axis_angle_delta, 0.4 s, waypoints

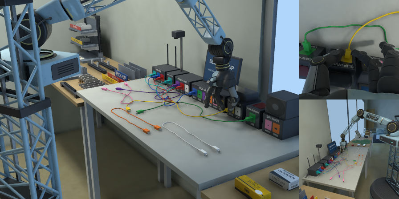R 673 -511 57, 5 -9 -99, 35 94 -7, 21, tips 0 -26 174, 30 96 175, 0 18 177, -30 97 175. Base. Camera -932 -1194 705, 78 53 -33, 55 -83 -4

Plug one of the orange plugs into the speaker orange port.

position: -2.5 1.2 3.6; rotation: 0.01 0.02 -1.00 3.0; gripper: 2.1; thumb: 0.0 0.2 0.1; index: 0.0 1.7 -0.9; middle: 0.0 0.4 0.1; ring: 0.0 1.6 -0.9
base: 0.0 0.0 0.0
